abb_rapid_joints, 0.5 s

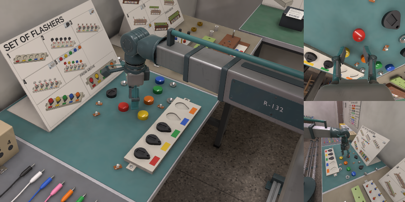R joints 10 85 92 82 0 -85 -50, 671 -108 46, 0 0 -100, 64 -76 0, 50. Torso joints 623. Camera 213 649 771, 35 -69 -63, -86 -50 6
MoveAbsJ [9.9,84.8,91.8,81.8,0.0,-85.0,-50.0], vmax, fine, tool0;
g_MoveTo 49.6;
Set_torso [623.4];

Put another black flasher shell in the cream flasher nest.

MoveAbsJ [10.4,85.3,147.0,137.4,0.0,-85.2,-99.6], vmax, fine, tool0;
